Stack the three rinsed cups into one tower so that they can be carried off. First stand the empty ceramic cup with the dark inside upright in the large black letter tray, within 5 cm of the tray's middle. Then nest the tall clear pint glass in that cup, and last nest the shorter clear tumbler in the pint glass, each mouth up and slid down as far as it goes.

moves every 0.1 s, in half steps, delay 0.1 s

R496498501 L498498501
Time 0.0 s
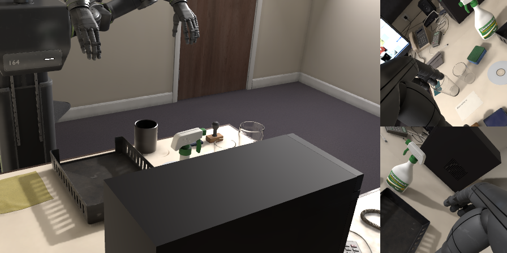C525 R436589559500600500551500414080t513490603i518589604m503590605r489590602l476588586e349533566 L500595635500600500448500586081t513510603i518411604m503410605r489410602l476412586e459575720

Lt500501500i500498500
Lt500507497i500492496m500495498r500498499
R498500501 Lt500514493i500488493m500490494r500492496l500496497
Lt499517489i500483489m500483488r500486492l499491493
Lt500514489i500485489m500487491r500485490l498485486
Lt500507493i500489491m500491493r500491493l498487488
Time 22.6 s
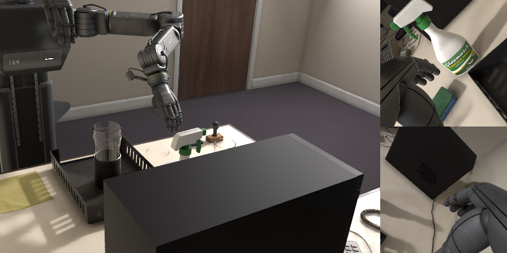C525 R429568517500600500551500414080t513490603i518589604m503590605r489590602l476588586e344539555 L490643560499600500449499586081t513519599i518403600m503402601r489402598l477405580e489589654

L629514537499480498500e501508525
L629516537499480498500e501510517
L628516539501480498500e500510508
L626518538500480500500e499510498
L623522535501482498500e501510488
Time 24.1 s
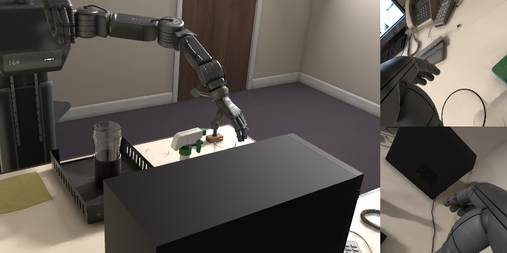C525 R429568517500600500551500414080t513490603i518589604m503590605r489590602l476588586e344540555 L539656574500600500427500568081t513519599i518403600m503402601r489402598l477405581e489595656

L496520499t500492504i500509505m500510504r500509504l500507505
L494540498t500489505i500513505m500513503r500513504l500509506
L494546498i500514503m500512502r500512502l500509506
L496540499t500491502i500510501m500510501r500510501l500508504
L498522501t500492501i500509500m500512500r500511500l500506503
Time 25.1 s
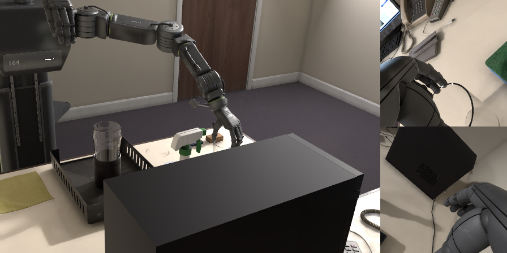C525 R429568517500600500551500414080t513490603i518589604m503590605r489590602l476588586e344540555 L539664573500600500427500568067t513505604i518426605m504425605r489429602l477426592e489599654

Lt500479501i500508500m500504500r500503500
Lt500482501m500506500
Li499510500r501504500
Li499509500m500506499
L496488501500502500500
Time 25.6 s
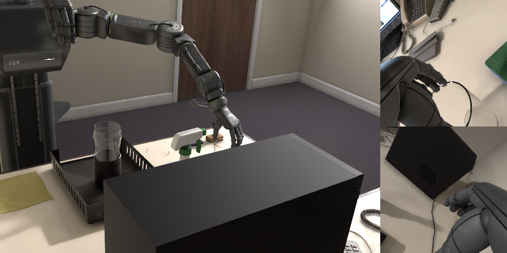C525 R429568517500600500551500414080t513490603i518589604m503590605r489590602l476588586e344540555 L539664573500600500427500568064t513501605i518425605m503424605r489428602l477429592e489599654

L494468500500506500500
L480444496500508500500
L459424490498510499500e506466516
L432414483498512499500
L413412477500512500500
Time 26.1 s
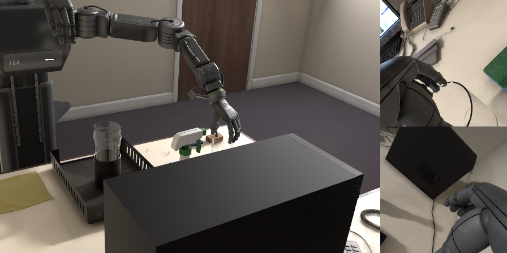C525 R429568517500600500551500414080t513490603i518589604m503590605r489590602l476588586e344540556 L534654572500600500431500572065t513501605i518425605m503424605r489428602l477429592e489594658

L398416473500514500500
L392422471500514500500
L388426470500514500500
L386428469502514501500
L384428469502516501500
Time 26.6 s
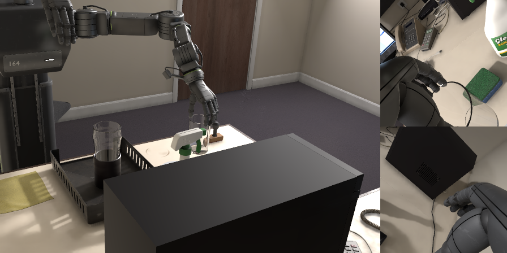C525 R429568517500600500551500414080t513490603i518589604m503590605r489590602l476588586e344540556 L512638566501600500438501579065t513501605i518425605m503424605r489428602l477429592e489589660

L382430468500516500500t498483500e497470474
L384430469499516502500e496470470
L384430469499516502500e495466467
L384430469499518502500
L384430469500518500500
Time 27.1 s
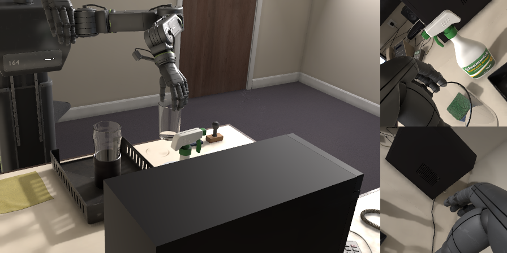C525 R429568517500600500551500414080t513490603i518589604m503590605r489590602l476588586e344540555 L491625560500600500447500585065t512502605i518425605m503424605r489428602l477429592e489584656

L386430469500516500500
L385430471502516501500e482450447
L385430471502516501500e474436445
L385434471500516500500e467424447
L390446470500514500500e465434446
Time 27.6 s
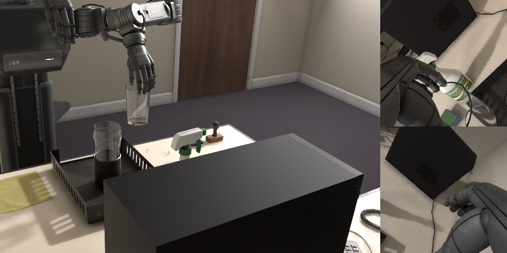C525 R429568517500600500551500414080t513490603i518589604m503590605r489590602l476588586e344540555 L467611553500600500458500591065t512502604i518425605m503424605r489428602l477429592e486575646

L400462473500514500500e467448449
L417486478500512500500e470460458
L438514484499512502500e480476469
L461532491499512502500
L480540498500512500500
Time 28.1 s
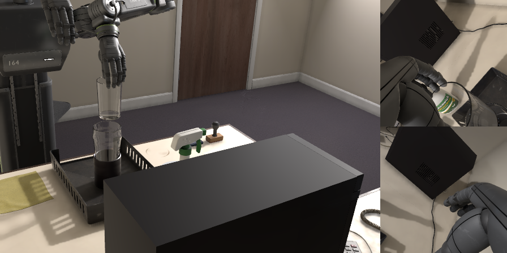C525 R429568517500600500551500414080t513490603i518589604m503590605r489590602l476588586e344540555 L448608547500600500468500595065t512502604i518425605m503424605r489428602l477429592e479563636

L491534502500510500500
Lt500483501m501505500
L498508501
L498500501
hold
